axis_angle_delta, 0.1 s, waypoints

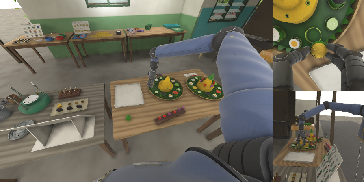R 841 -356 859, -1 0 -100, -82 57 1, 42, tips 0 -34 176, 15 32 177, -15 31 178. Base. Camera 132 -22 1550, 68 -16 -72, -23 -97 0

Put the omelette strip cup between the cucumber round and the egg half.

position: 0.0 -3.3 -1.1; rotation: 0.36 0.04 -0.93 0.6; gripper: 2.8; thumb: 0.0 1.0 -0.2; index: 0.0 -0.8 -0.2; middle: 0.0 -0.8 -0.1
base: 0.0 0.0 0.0
